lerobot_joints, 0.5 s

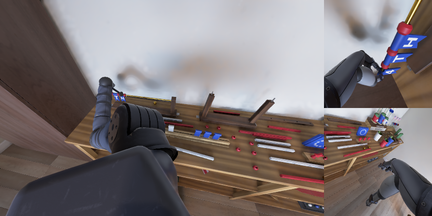R joints 72 48 -49 121 -121 102 -124, 511 -200 1177, 0 0 -100, 100 0 0, 96, tips 15 -12 123, 21 106 124, 4 106 125, -13 107 122, -28 104 102. L joints -35 28 92 87 17 -63 -30, -89 834 983, -56 32 -76, -50 -86 0, 3, tips 15 -35 124, 16 -61 126, 6 -44 66, -10 -42 58, -22 -41 53. Torso joints 776. Base. Head 70 46. Camera 78 76 1488, 24 65 -72, 94 -34 0
{"right_j1.pos": 72.1, "right_j2.pos": 48.1, "right_j3.pos": -48.8, "right_j4.pos": 121.1, "right_j5.pos": -121.4, "right_j6.pos": 102.4, "right_j7.pos": -123.5, "right_grip.pos": 100, "right_thumb_x.pos": 15.0, "right_thumb_y.pos": -12.0, "right_thumb_z.pos": 123.1, "right_index_x.pos": 21.1, "right_index_y.pos": 105.6, "right_index_z.pos": 124.2, "right_middle_x.pos": 4.0, "right_middle_y.pos": 106.3, "right_middle_z.pos": 125.3, "right_ring_x.pos": -12.5, "right_ring_y.pos": 106.7, "right_ring_z.pos": 121.6, "right_little_x.pos": -28.1, "right_little_y.pos": 104.4, "right_little_z.pos": 102.2, "left_j1.pos": -35.4, "left_j2.pos": 27.7, "left_j3.pos": 92.5, "left_j4.pos": 86.6, "left_j5.pos": 16.6, "left_j6.pos": -62.6, "left_j7.pos": -30.4, "left_grip.pos": 3, "left_thumb_x.pos": 14.9, "left_thumb_y.pos": -34.7, "left_thumb_z.pos": 124.5, "left_index_x.pos": 15.6, "left_index_y.pos": -61.3, "left_index_z.pos": 125.6, "left_middle_x.pos": 6.4, "left_middle_y.pos": -43.9, "left_middle_z.pos": 65.8, "left_ring_x.pos": -10.4, "left_ring_y.pos": -41.8, "left_ring_z.pos": 58.3, "left_little_x.pos": -21.7, "left_little_y.pos": -41.0, "left_little_z.pos": 52.9, "t1.pos": 775.6, "forward.pos": 0.0, "left.pos": 0.0, "turn_left.pos": 0.0, "pan.pos": 70.0, "tilt.pos": 45.9}

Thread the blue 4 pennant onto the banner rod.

{"right_j1.pos": 72.1, "right_j2.pos": 48.1, "right_j3.pos": -48.8, "right_j4.pos": 121.2, "right_j5.pos": -121.4, "right_j6.pos": 102.4, "right_j7.pos": -123.5, "right_grip.pos": 100, "right_thumb_x.pos": 14.9, "right_thumb_y.pos": -12.0, "right_thumb_z.pos": 123.1, "right_index_x.pos": 21.1, "right_index_y.pos": 105.6, "right_index_z.pos": 124.3, "right_middle_x.pos": 3.9, "right_middle_y.pos": 106.3, "right_middle_z.pos": 125.3, "right_ring_x.pos": -12.6, "right_ring_y.pos": 106.7, "right_ring_z.pos": 121.6, "right_little_x.pos": -28.2, "right_little_y.pos": 104.3, "right_little_z.pos": 102.2, "left_j1.pos": -32.0, "left_j2.pos": 25.3, "left_j3.pos": 88.0, "left_j4.pos": 95.0, "left_j5.pos": 11.6, "left_j6.pos": -67.8, "left_j7.pos": -25.6, "left_grip.pos": 0, "left_thumb_x.pos": 15.7, "left_thumb_y.pos": -42.0, "left_thumb_z.pos": 122.5, "left_index_x.pos": 16.4, "left_index_y.pos": -54.9, "left_index_z.pos": 124.2, "left_middle_x.pos": 6.3, "left_middle_y.pos": -43.9, "left_middle_z.pos": 66.5, "left_ring_x.pos": -10.5, "left_ring_y.pos": -41.3, "left_ring_z.pos": 58.2, "left_little_x.pos": -21.2, "left_little_y.pos": -40.9, "left_little_z.pos": 52.7, "t1.pos": 775.7, "forward.pos": 0.0, "left.pos": 0.0, "turn_left.pos": 0.0, "pan.pos": 69.9, "tilt.pos": 45.8}
